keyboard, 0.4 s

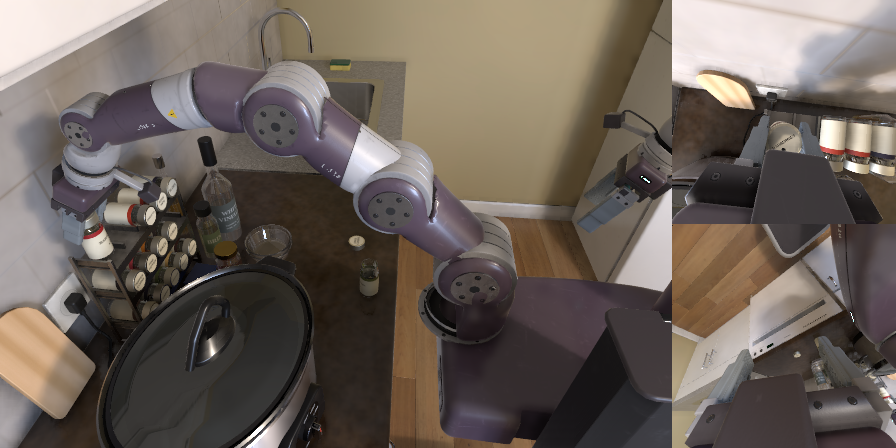R 441 479 597, -41 90 16, -52 -9 -85, 94. L -435 445 543, -48 87 10, 20 0 98, 41. Camera 738, -2 64 77, 100 3 0

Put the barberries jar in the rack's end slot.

L> a6 f4 w1 x10
